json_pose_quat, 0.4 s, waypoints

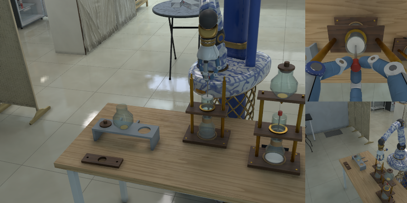R 376 175 313, -2 -1 -100, 14 99 -1, 10, tips 0 -14 146, 12 7 146, -10 6 146. Base. Camera 1502 904 957, -63 -60 -49, -66 75 -7
{"arm": {"position": [0.376, 0.175, 0.313], "rotation": [0.011, -0.071, -0.997, 0.004], "gripper": 0.010, "thumb": [0.000, -0.014, 0.146], "index": [0.012, 0.007, 0.146], "middle": [-0.010, 0.006, 0.146]}, "base": [0.000, 0.000, 0.000]}

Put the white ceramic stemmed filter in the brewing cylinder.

{"arm": {"position": [0.377, 0.175, 0.269], "rotation": [0.001, -0.072, -0.997, -0.004], "gripper": 0.000, "thumb": [0.000, -0.002, 0.140], "index": [-0.003, -0.003, 0.137], "middle": [0.004, -0.003, 0.137]}}
